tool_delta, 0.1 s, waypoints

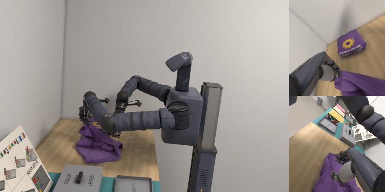R -86 617 1778, 0 100 1, -16 1 -99, 35, tips 15 23 124, 21 72 125, 4 74 125, -13 75 121, -28 77 109. L -282 602 1913, 0 99 13, 31 12 -94, 0, tips 14 -38 125, 17 -51 126, 3 -49 126, -13 -47 122, -28 -49 109. Base. Camera 1536, 2 21 98, 100 -9 0

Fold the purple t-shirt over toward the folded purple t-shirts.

R508529505500500501505t500496501i500502500m500500500r500500500l500501500 L503478525495499503500t503475490i503514494m501507496r500500500l501500500 B500500500
